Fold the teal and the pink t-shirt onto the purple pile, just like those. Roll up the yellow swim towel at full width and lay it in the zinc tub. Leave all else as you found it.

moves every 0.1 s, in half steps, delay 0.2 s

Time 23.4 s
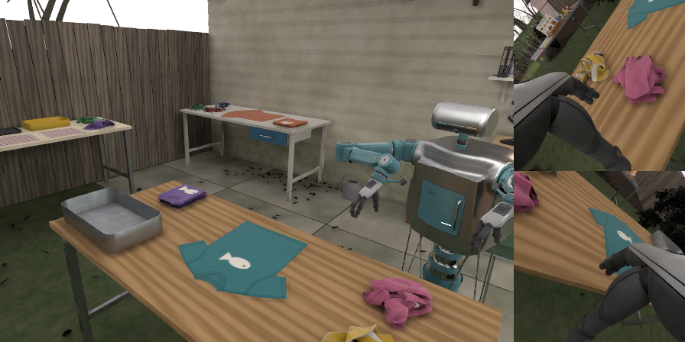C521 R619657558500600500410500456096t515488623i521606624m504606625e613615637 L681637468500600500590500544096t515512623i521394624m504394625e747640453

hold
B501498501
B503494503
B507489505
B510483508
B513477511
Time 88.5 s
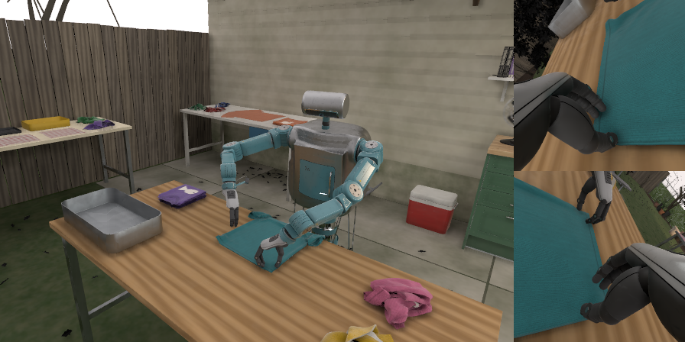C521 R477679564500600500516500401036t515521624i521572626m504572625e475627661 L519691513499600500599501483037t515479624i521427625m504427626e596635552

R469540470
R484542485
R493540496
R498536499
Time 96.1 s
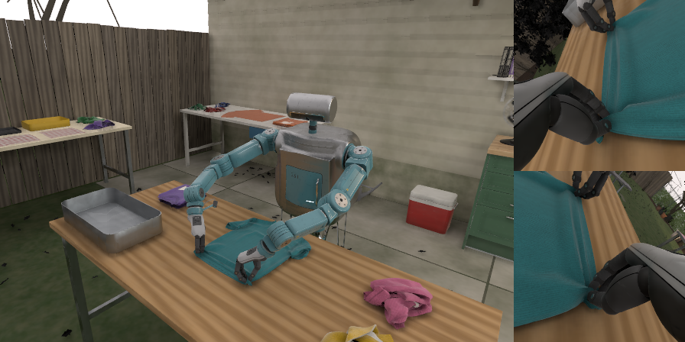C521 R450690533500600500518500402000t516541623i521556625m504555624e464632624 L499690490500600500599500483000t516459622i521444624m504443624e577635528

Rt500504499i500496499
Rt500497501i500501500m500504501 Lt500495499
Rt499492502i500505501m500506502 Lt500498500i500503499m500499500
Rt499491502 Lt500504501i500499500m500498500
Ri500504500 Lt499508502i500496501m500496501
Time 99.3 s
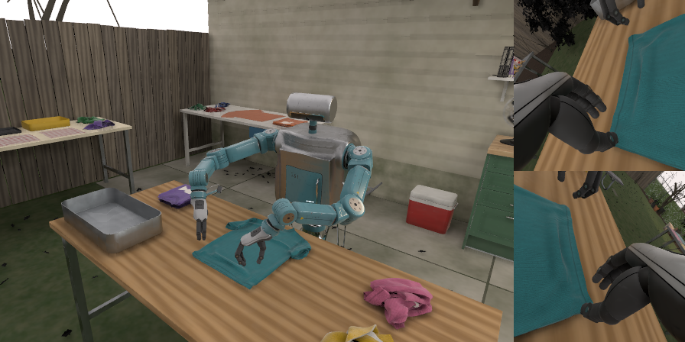C521 R453672536499600500510500400035t515522624i521572625m504572625e458625631 L502672493500600500600500509036t515478624i521427625m504428625e590637522

hold
hold
B499500501
B499498507
L499498502 B499494518
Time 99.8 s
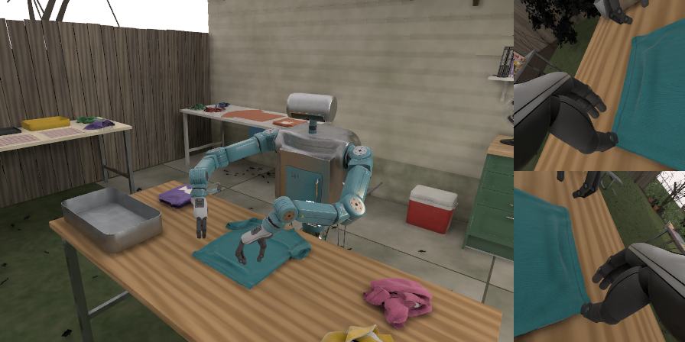C521 R453671536500600500510500400035t515522624i521572625m504572625e458625631 L502671493500600500600500510036t515478624i521427625m504428625e590637522

B498489532
B497484544
L500500500 B496481555
B496479563
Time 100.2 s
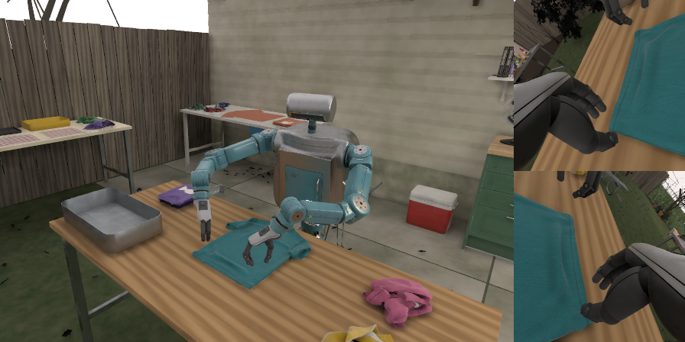C521 R462671526500600500521500402035t515522624i521572625m504572625e456625623 L515671489500600500598500521036t515478624i521427625m504428625e598637526

B496477569
B496475573
B495474574
B495475572
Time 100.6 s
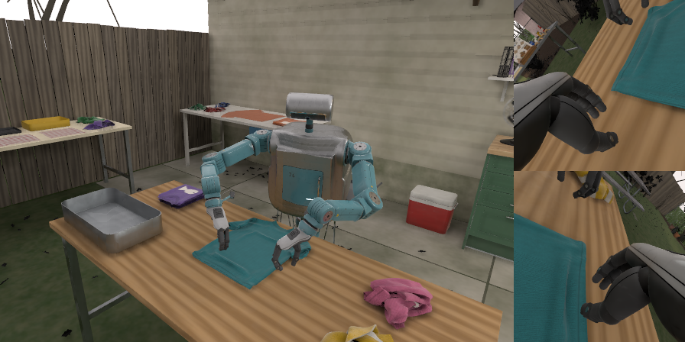C521 R479671512500600500539500408035t515522624i521572625m504572625e456625604 L539671486500600500592500538036t515478624i521427625m504428625e614637539

B496476569
B497479563
B497482555
B497485544
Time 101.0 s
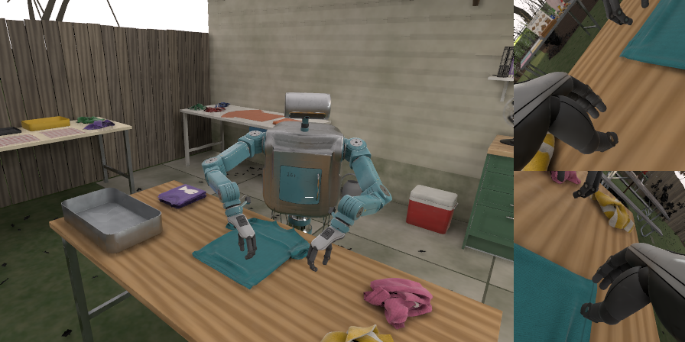C521 R502671501500600500557500418035t515522624i521572625m504572625e460625586 L565671488500600500582500557036t515478624i521427625m504428625e628637556

B498489533
B499493520
hold
hold
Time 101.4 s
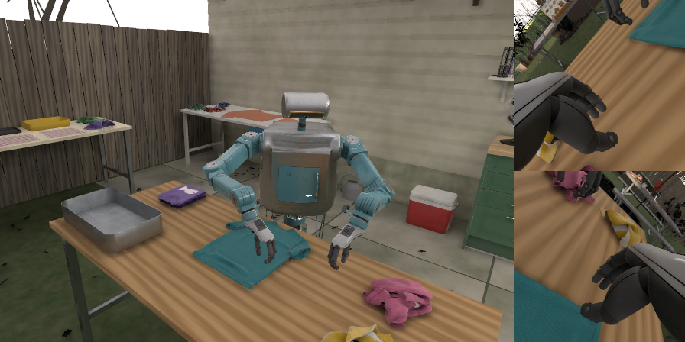C521 R514671497500600500566500425035t515522624i521572625m504572625e463625577 L579671491500600500575500566036t515478624i521427625m504428625e633637565

hold
hold
L499500502
R499500498 L495500509
R495500496t500501500i500499500m500499500 L488502519500502500500
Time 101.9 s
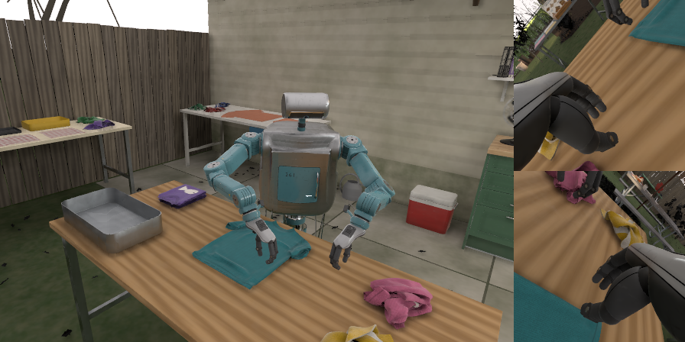C521 R514671497500600500566500425035t515522624i521572625m504572625e463625577 L578671491500600500576500566036t515478624i521427625m504428625e633637565

R492502493500498500500 L480502534
R488504490t500502500i500498500m500498500 L474502545500502500500
R487506488500498500500t500504500 L470504552500504500500i500501500
R487508488500498500500t500502500 L465506554
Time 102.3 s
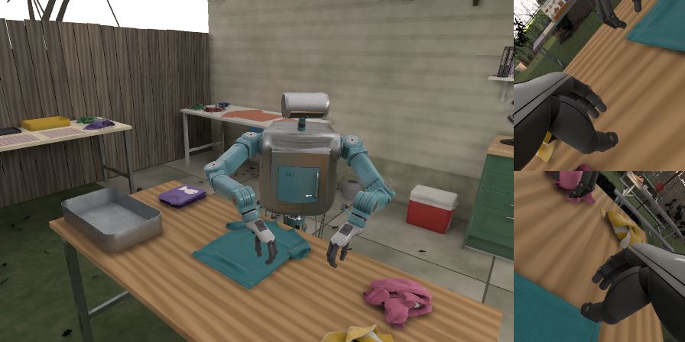C521 R512671496500600500566500425034t515522624i521571625m504571625e463625577 L575671496500600500576500565036t515478624i521427625m504428625e636640567

R487512488500498500500t500502500m500499500 L463510556
R485514487500496500500t500506499i499496500m500497500 L465510554500502500500
R485516487t500501500i499500500m500499500 L466512552500504500500m500501500
R487516488500498500500t500504499i500498499m500498499 L466514550
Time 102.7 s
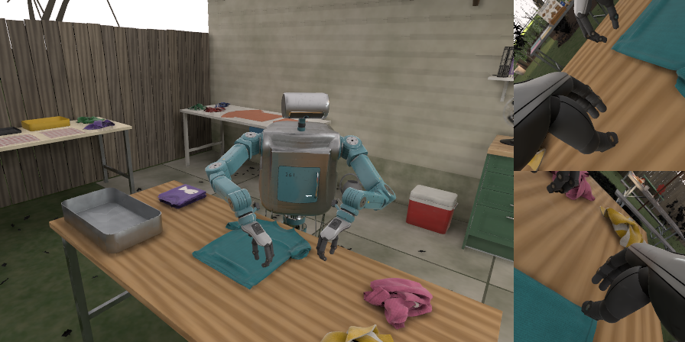C521 R510673493500600500568500426029t515525624i521570625m504570625e466626576 L568673507500600500577500563035t515478624i521428625m504428625e637645570

R487518488500498500500t500498500i501500500m500499500 L466516550
R487520488500498500500 L466518550
R484522489500498500500t500501500 L465520548
R484524489500496500500t500499500 L465524548
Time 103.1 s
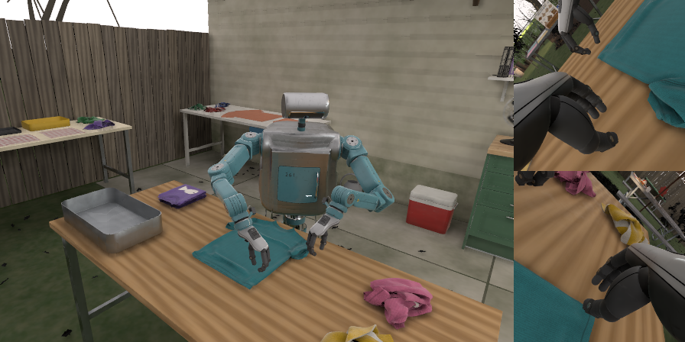C521 R507677491500600500569500428025t515528624i521568625m504567625e469627575 L561676518500600499578500562035t515478624i521428625m504429625e637649573

R484532489t500501500i499499500m500499500 L465532546
R488538490499498502500t500498500m500501500 L470540539
R493540494m500501500 L482544524
R499536498 L493542508500502500500
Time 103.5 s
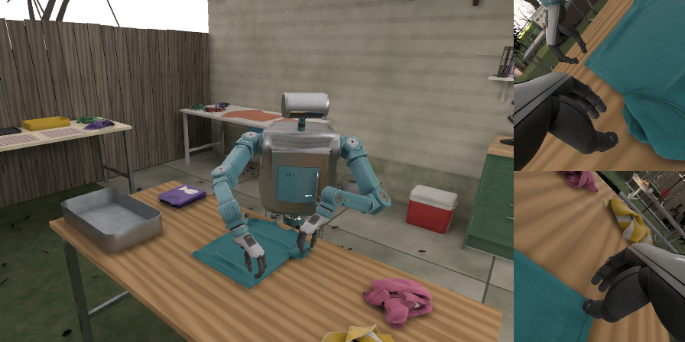C521 R503683489500600500571500429025t515527624i521568625m504567625e474629573 L554682528500600499578500562035t515478624i521428625m504429625e634655576

R498530499500500500500 L499534502
R500522500 L500526500
R500512500m500499500 L500514500
R500504500
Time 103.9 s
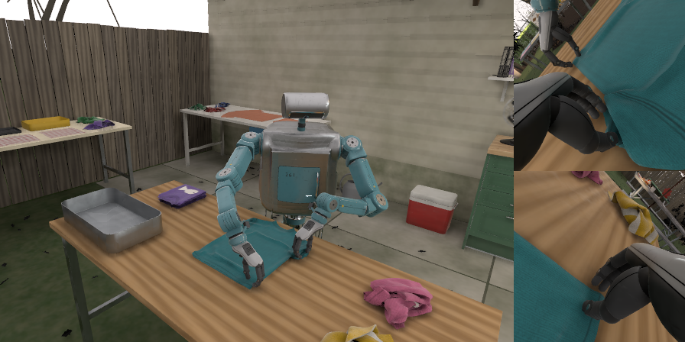C521 R503690488500600500571500429027t515526624i521567625m504568625e478631573 L552690530500600500579500562035t515478624i521428625m504429625e634658578

Rt500505500i500497500m500498500
Rt501509499i500495499m500497499
Rt501511498i500493499m500497499 Lt500499500
Rt501507498m500497499
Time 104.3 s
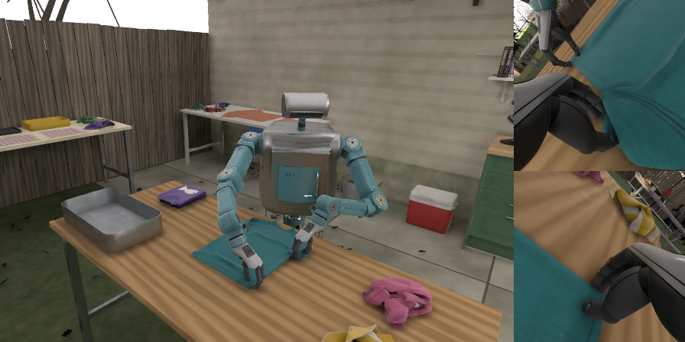C521 R503691488500600500571500429024t515527624i521566625m504566625e478631573 L552691530500600500579500562035t515478624i521428625m504429625e634658578

Rt500502500i500498500m500498500
Rt499498501i500501500
Rt499497501
Ri500501501 Lt500500501
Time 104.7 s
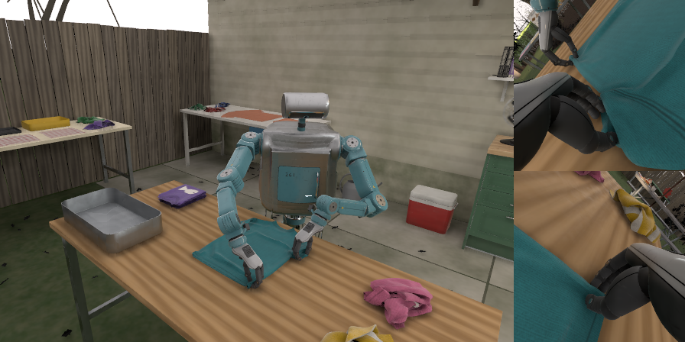C521 R503691488500600500571500429012t516535623i521561624m504563624e478631573 L552691530500600500579500562035t515478624i521428625m504429625e634658578

Rt500497501i500501501
Rt500497501
hold
R500504500t500497501i500501500m500500501 L500504500t500496499i500501500
Rt500496501i500502500m500501501 Lt500492498i500504499m500502499
Rt499495501i500503500m500502500 Lt501488497i500506499m500503499
Rm500503500 Lt501490498i500506499m500503499
Ri501500500m500501500 Lt501492498
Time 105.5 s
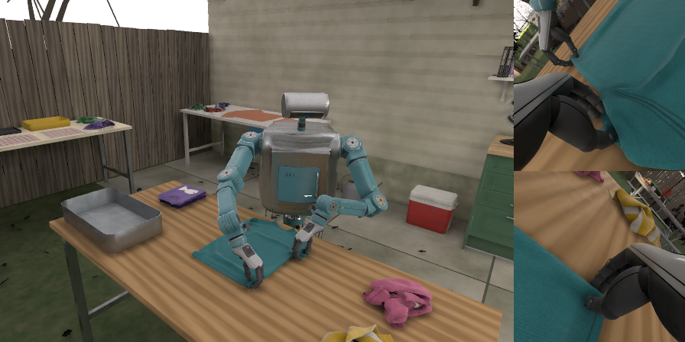C521 R503691488500600500571500429016t516532623i521564625m504564625e478631573 L552691530500600500579500562025t515471623i521432625m504430624e634658578

Lt500495499i499503499m500503500
Rt500498501i501500500 Lt500496499i499503499
Rt500503500i499498500m500499500 Lm500503500
Rt500501501i499497500m500497500 Lt500498500i500502500
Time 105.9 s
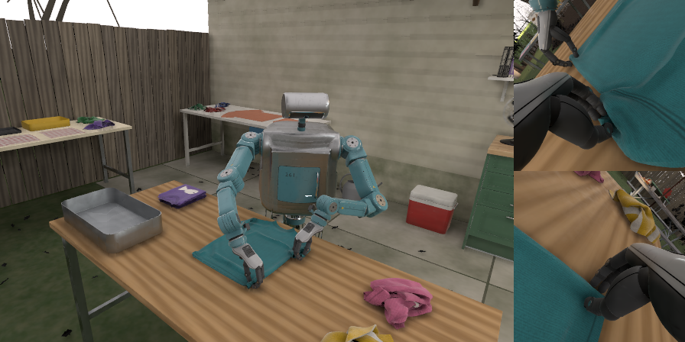C521 R503691488500600500571500429018t515531624i522564625m504565625e478631573 L552691530500600500579500562014t516463622i521436624m504433624e634658578

Rt500501500i499498500m500499500 Lt500498500i500502500m500502500
Rt500499500i500499500m500499500 Lt500498500i500502500
Rt500502500i500499500m500499500 Lt500498500i500502500m500502500
Rt500506499i500496499m500498499 Lt500498500i500502500m500502500
Rt500499500i501500500m500499500 Lt500497500i500502500m500502500
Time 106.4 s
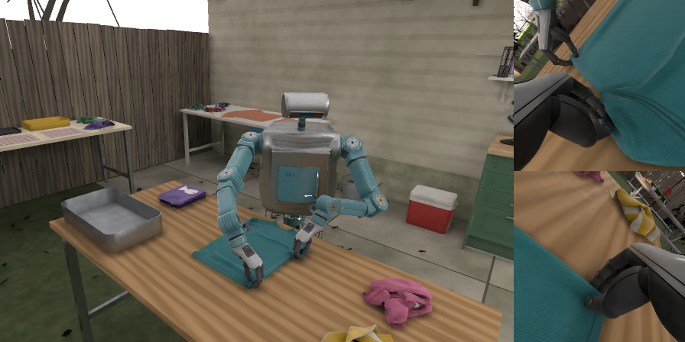C521 R503691488500600500571500429015t515533624i521562625m504563625e478631573 L552691530500600500579500562008t516461622i520439623m504436624e634658578

Rt500502500i500498500m500498500 L498500499i500503500m500502500
Rt500505498i500496499m500497499 Lt500497500m500502500
Rt501509498i499493498m500496499 Lm500502500
Rt501509497 Lt499500500
